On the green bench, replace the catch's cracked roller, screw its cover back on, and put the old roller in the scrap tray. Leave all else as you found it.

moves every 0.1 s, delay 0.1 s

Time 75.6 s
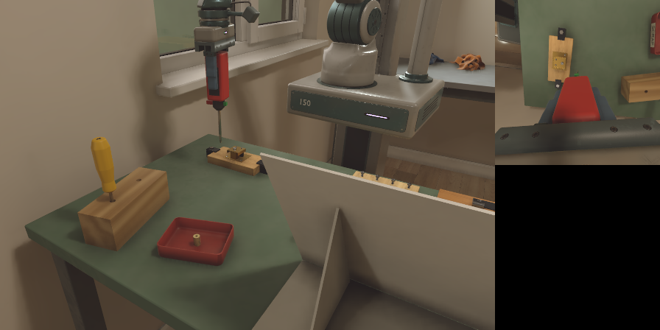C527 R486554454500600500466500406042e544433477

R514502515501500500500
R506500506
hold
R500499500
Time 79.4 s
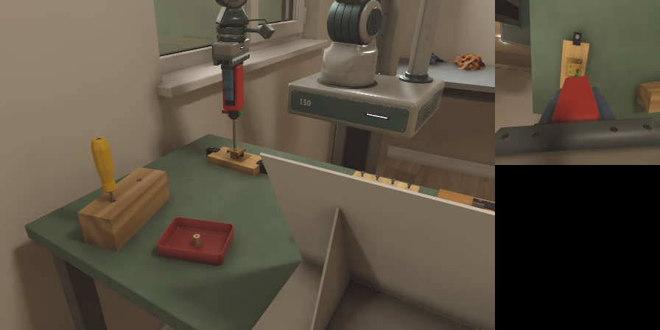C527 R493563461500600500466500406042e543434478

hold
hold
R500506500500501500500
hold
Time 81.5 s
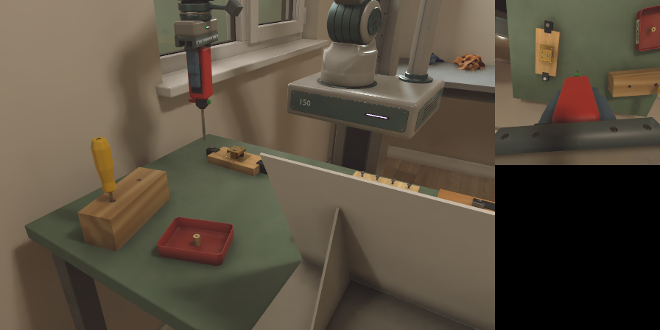C527 R474550441500600501469500405042e539437471

R462496459500501500500
R462496459
R462496460499501501500
R464496463499501501500
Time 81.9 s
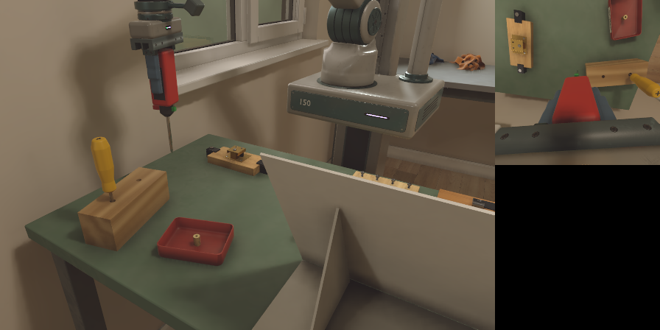C527 R456549421500600501468501405042e525450457

R469496467
R477497476500501500500
R486498485
R493498494
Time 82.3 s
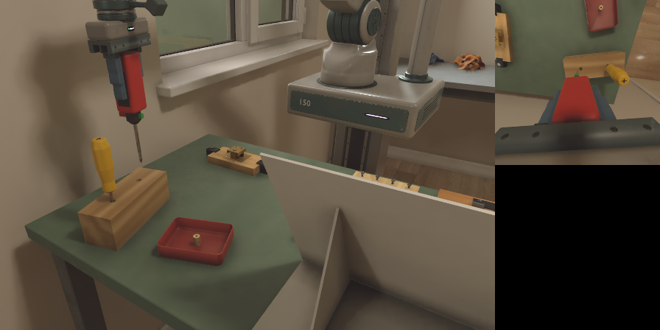C527 R446548411500600501466501406042e519458451

hold
hold
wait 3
R501498500
hold
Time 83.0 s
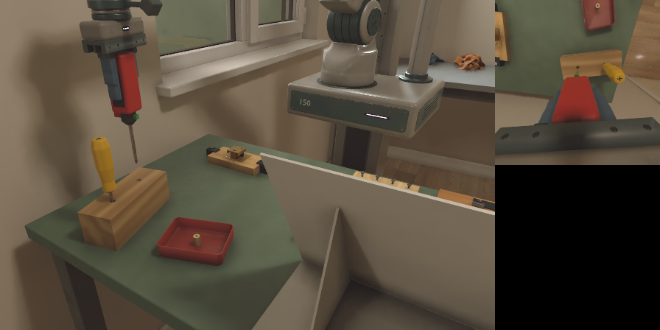C527 R445548410500600500466500406042e517460451

R500498501
hold
hold
R500504500
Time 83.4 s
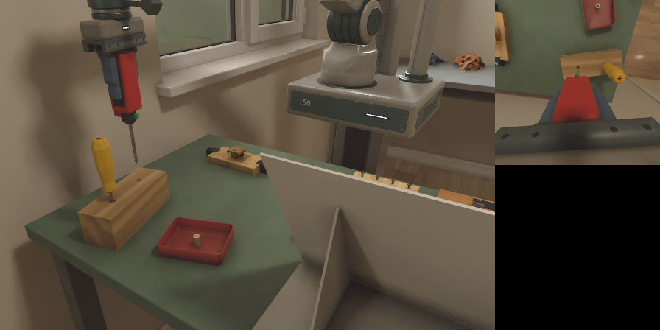C527 R445548410500600500466500406042e518460451

R500510499
R500517499
R500519499
R500517500
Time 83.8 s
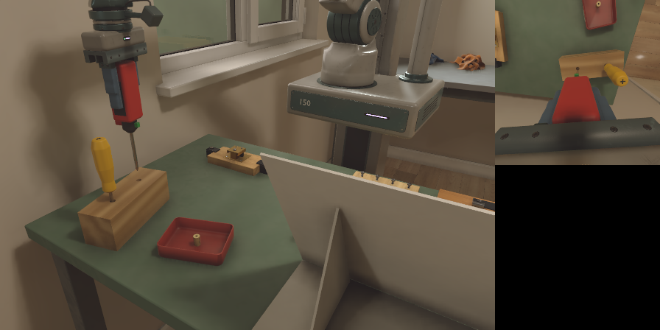C527 R445554410500600500466501406042e516462449

R500513500
R500513500
R500516500
R500521500
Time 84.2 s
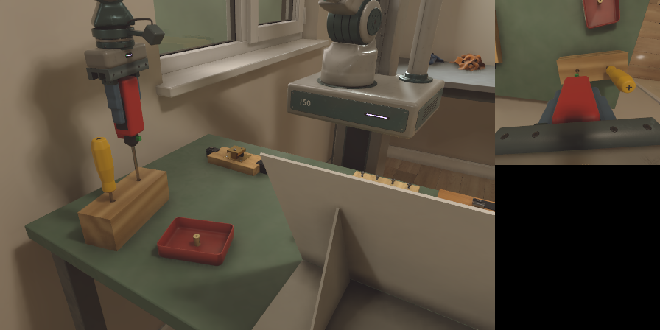C527 R445561410500600500466501406042e515465448

R500524500
R501523501
R500519500
R500514500
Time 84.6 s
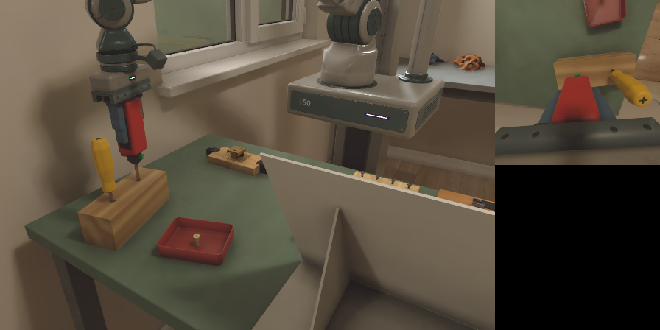C527 R445570410500600500466500406042e513468447

R500509500500500501520
hold
hold
hold
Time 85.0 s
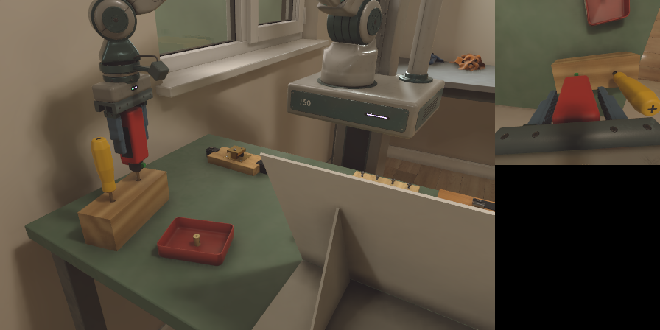C527 R445573409499600500466500406062e512470446

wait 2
R500495500
R500488500
R500476500
R500466500
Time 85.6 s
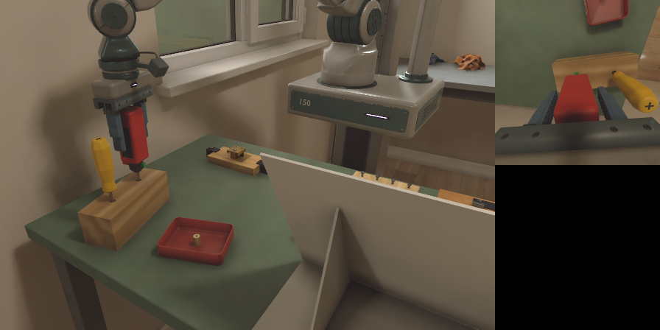C527 R445571410499600500466500406062e513468446

R500457501
R501453501500500499540
R501454500500500499540
R500460500500500500540
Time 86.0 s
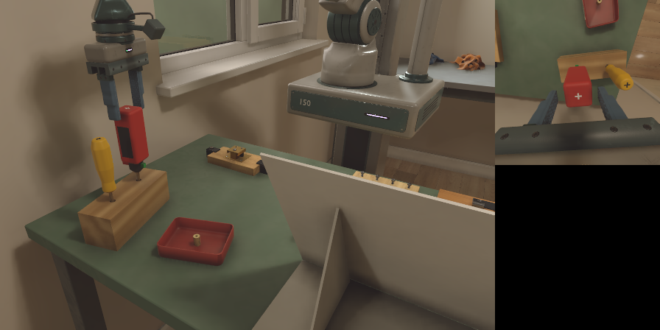C527 R445554410500600500466500406069e516462449

R500472500500500500510
R500483500
R499493500
hold
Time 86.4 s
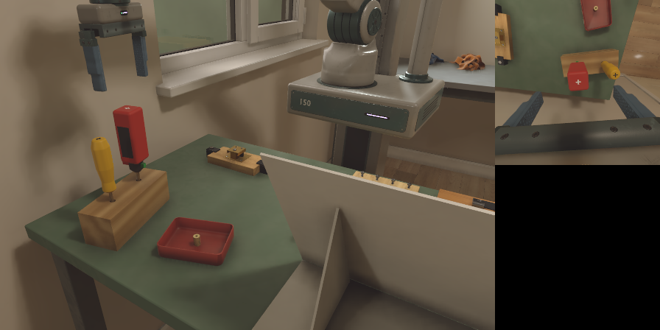C527 R445541410500600500466500406110e519458452

hold
hold
hold
hold
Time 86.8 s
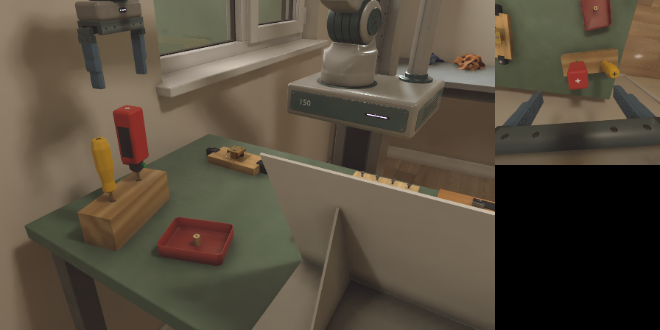C527 R445541410500600500466500406110e519458452

hold
hold
hold
hold
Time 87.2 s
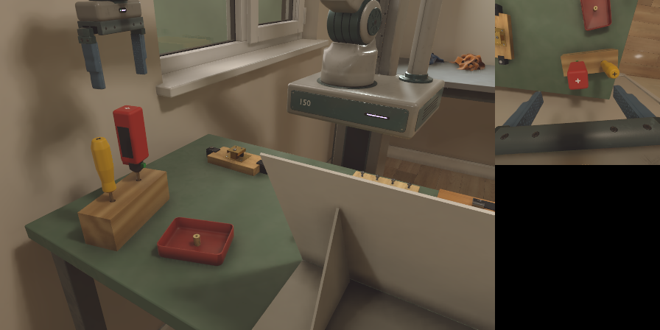C527 R445541410500600500466500406110e519458452

done
